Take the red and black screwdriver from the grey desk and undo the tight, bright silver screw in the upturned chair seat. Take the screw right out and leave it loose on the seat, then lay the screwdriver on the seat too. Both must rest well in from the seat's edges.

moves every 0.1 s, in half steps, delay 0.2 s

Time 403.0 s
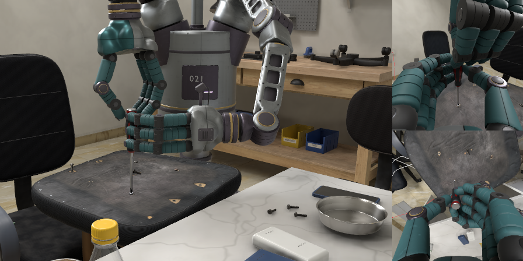C514 R456562561505600499589496546030t500467732i537525735m500525734r463526734e402436655 L460574556400500493493500600025t500529732i537474729m500476732r463480737e563509652

Ri500495500m500495500r500495500
Ri500495500m500495500r500495500
Ri500495500m500495500r500495500
Ri500495500m500495500r500495500
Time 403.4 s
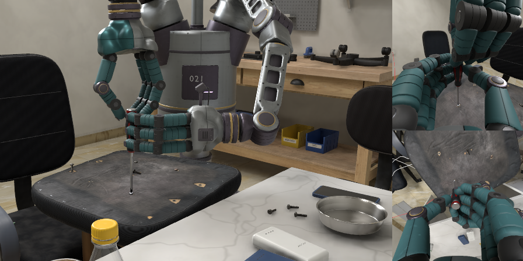C514 R456562561505600499589496546024t500467732i537519735m500519734r463520734e402436655 L460574556400500493493500600025t500529732i537474729m500476732r463480737e563509652

Ri500495500m500495500r500495500
Ri500495500m500501500r500495500
Ri500495500m500501500r500495500
Ri500496500r500495500
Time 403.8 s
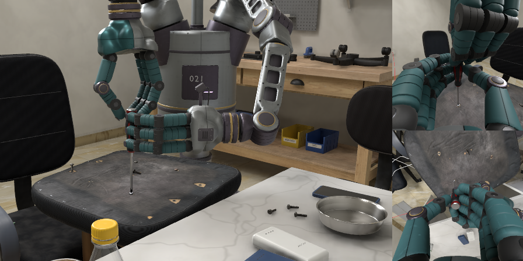C514 R456562561505600499589496546021t500467732i537513735m500516735r463514735e402436655 L460574556400500493493500600025t500529732i537474729m500476732r463480737e563509652

Rt500504498i500499499m500497499r500499499
Rt500509497i500498498m500494498r500497498
Rr500498498
Rr500496498
Rt500508497
Rt500508498
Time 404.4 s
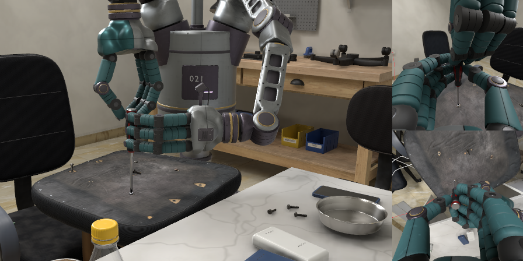C514 R456562561505600499589496546019t500469732i537509733m500516735r463513734e402436655 L460574556400500493493500600025t500529732i537474729m500476732r463480737e563509652

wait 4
Rt500513496i500497499m500491497r500493497
R503494503t500518494i500494498m500489496r500490496
Rt500518493m500488496
Rt500518493i500495498r500489495
Rm500487495r500488495
hold
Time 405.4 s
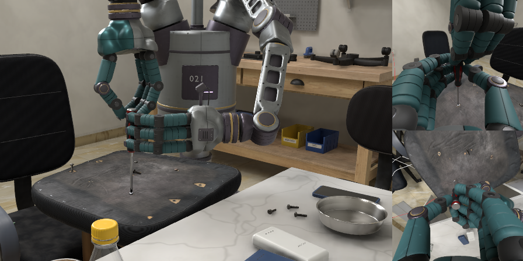C514 R456562561505600499589496546017t500471731i537503731m500516735r463513734e402436655 L460574556400500493493500600025t500529732i537474729m500476732r463480737e563509652

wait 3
R501494501
R499494501
R497494500
R497494500
hold
hold
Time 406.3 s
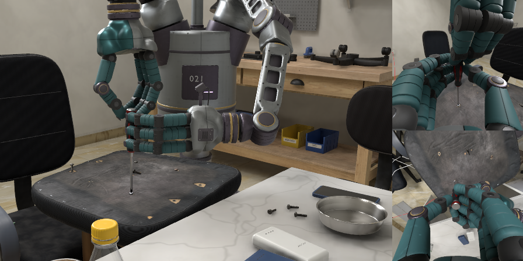C514 R455562561505600499589496546017t500471731i537502730m500516735r463513734e402436655 L460574556400500493493500600025t500529732i537474730m500476732r463480737e563509652

Rt500512501
R500494500t500514500
hold
Rr500487495
Rm500485494
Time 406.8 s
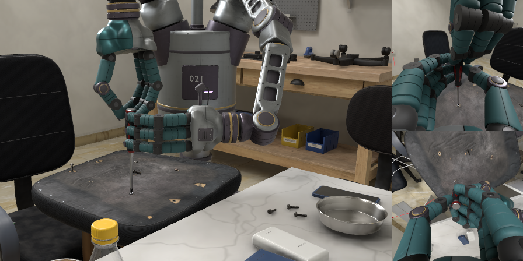C514 R455561561505600499589496546016t500472734i537502730m500517735r463514735e402436655 L460574556400500493493500600025t500529732i537474730m500476732r463480737e563509652

R501498501500500500500
hold
hold
hold
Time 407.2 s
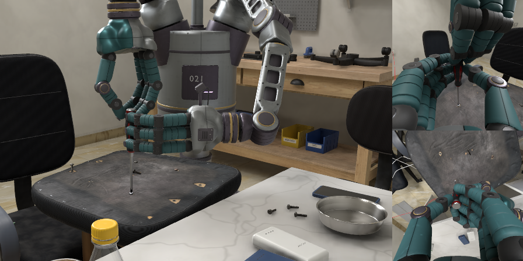C514 R455561561504600499589497546016t500473735i537502730m500517736r463514735e403436655 L460574556400500493493500600025t500529732i537474730m500476732r463480737e563509652

Rt500528489
Rt500528488
hold
Rt500525489m500483493
Rr500484494
hold
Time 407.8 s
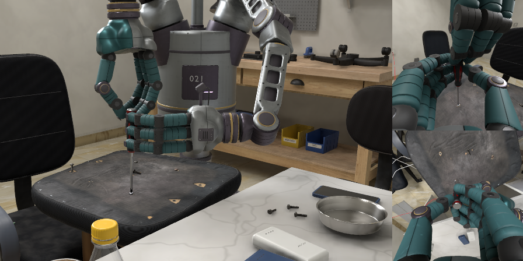C514 R455561561505600499589496546015t500475734i537502730m500519736r463516736e402436655 L460574556400500493493500600025t500529732i537474730m500476732r463480737e563509652

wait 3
R501498501
R499498501500500500500e500518494
R497498500
R497498500499500499500
hold
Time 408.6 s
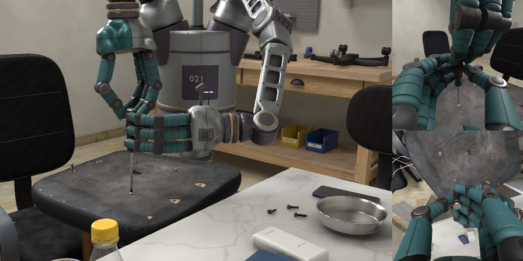C514 R455561560505600499588496546015t500475733i537502730m500519736r463516736e401437656 L460574556400500493493500600025t500529732i537474730m500476732r463480737e563509652

hold
Rt500522492
Rt500526489
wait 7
R497498500 L504506507
R496498498
R493498498500502500500 L505506509
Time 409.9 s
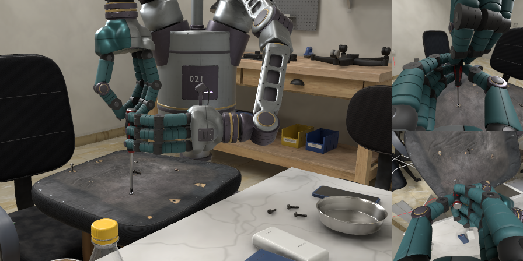C514 R455561560506600498588495547015t500476733i537502730m500519736r463516736e401437656 L460574556400500493493500600025t500529732i537474730m500476732r463480737e563509652

R492498497 L508508509
R490498495
R490498495499500501500 L509508510
hold
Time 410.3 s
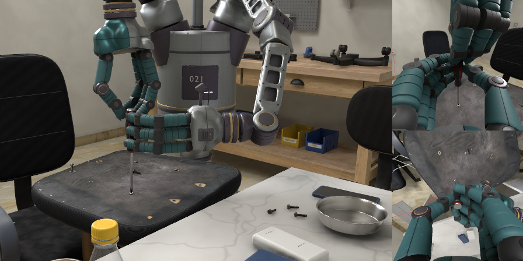C514 R454562560507600499588494546015t500477733i537502730m500521736r463518736e400437656 L460574556400500492492500600025t500529732i537474730m500476732r463480737e563509652

hold
R492498497
hold
Rt500519493
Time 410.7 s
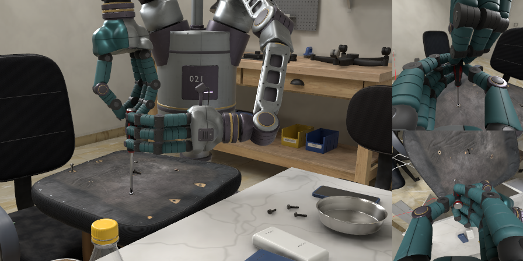C514 R454562560508600498588494547015t500478733i537502730m500521736r463518736e399438656 L460574556400500492492500600025t500529732i537474730m500476733r463480737e563509652

Rt500526489
hold
hold
Rt500525489
hold
Rr500480493
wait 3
R492498497
R490498495500502506500 L511508509
L512510511
R489498494500502506500
R486498494500502506500 L513510512
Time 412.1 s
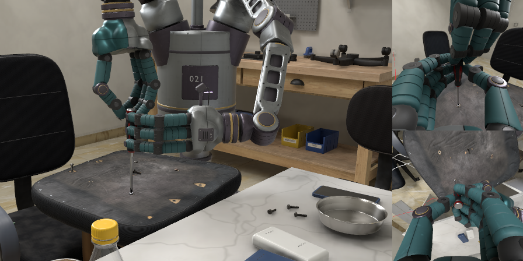C514 R454561560508600499588494547015t500479733i537502730m500522737r463519737e400438656 L460574556400500492492500600025t500529732i537474730m500476733r463480737e563509652

hold
R486498494
hold
hold
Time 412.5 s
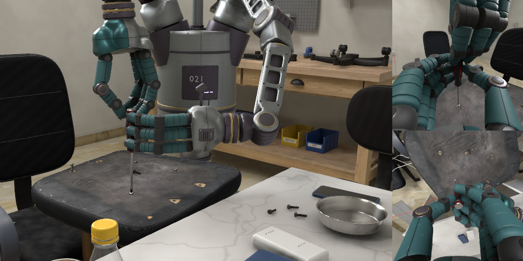C514 R454561560507600499588494547015t500480733i537502730m500523737r463520737e400438656 L460574556400499492492500600025t500529732i537473730m500476733r463480737e564509652

hold
Rt500524489
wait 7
R489498497500502506500 L511510512
R490498498 L509510510
R494498500 L508510509
R496498501500502506500 L505510509
R497498500501502507500 L503510506
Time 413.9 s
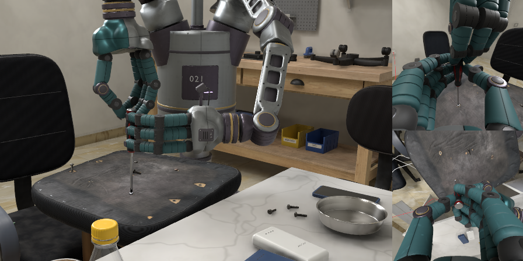C514 R454561560507600499588495547015t500481733i537502730m500523737r463520737e401438656 L460574556400499492492500600025t500529732i537474730m500476733r463480737e563509652

R499498501 L501510504
hold
hold
R497498503500502503500 L504510507
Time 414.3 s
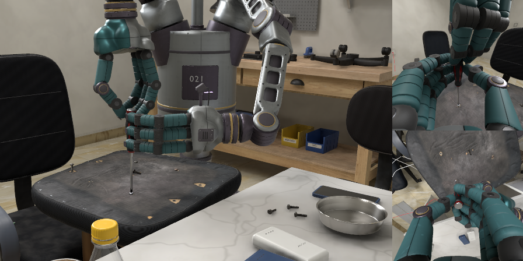C514 R454561560505600499589496546014t500480733i537502730m500523737r463520737e402437655 L460574556400500493493500600025t500529732i537474730m500476732r463481737e562510652

R496500501500504503500 L505510509
R494498500501506504500 L506510510
R494498500501506504500 L508510509
R493500498 L511510509
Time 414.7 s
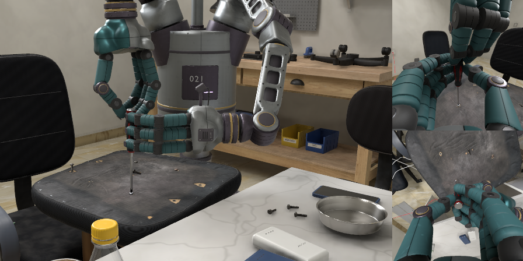C514 R454561560505600499590496544014t500480733i537502730m500523737r463520737e402437655 L460574556400500492492500600025t500529732i537474730m500476733r463480737e563509652

R490500498500506503500
R489500497500508503500 L512510511
R488500495
hold
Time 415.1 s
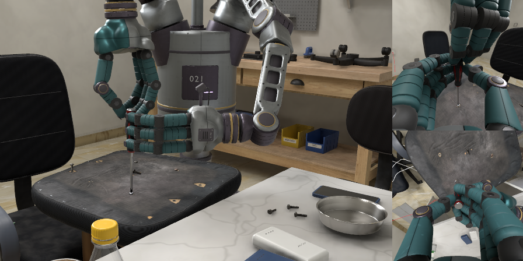C514 R454561560505600499591496542014t500481732i537502730m500523737r463521737e402436656 L460574556400500493493500600025t500529732i537474730m500476733r463480737e563509652

L512510511
hold
hold
Rt500525488
Rt500526487
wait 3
Rt500524488 L512510511
hold
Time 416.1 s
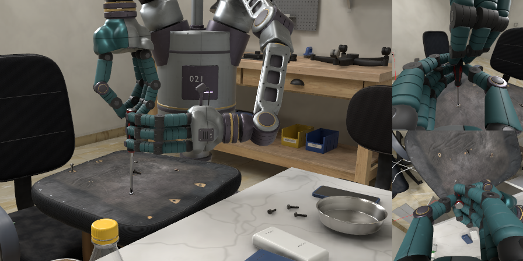C514 R454561560506600499591495542013t500483731i537502730m500524737r463522737e402437656 L460574556400499492492500600025t500529732i537473730m500476733r463480737e563509652

R489500497500504506500
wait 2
R488500495500506503500
R488500495499506501500
R486500494499506501500 L513510512
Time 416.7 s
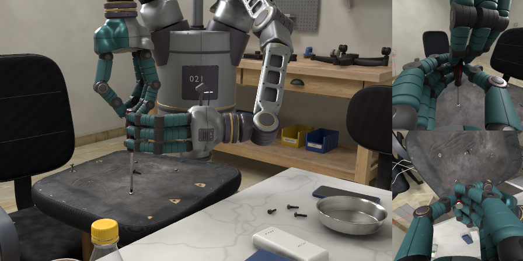C514 R454561560505600499591496541012t500484731i537502730m500524737r463522738e402436656 L460574556400499492492500600025t500529732i537473730m500476733r463480737e563509652

R485500495499506501500
R485500495500508500500
R485502495 L513510512
R486502494499506501500
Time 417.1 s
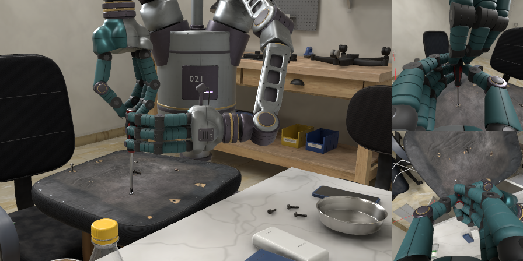C514 R453561560507600498592494539011t500485730i537502730m500525738r463523738e400436657 L460574556400499492492500600025t500528732i537473730m500475733r463480737e563509652

hold
hold
hold
L515510511
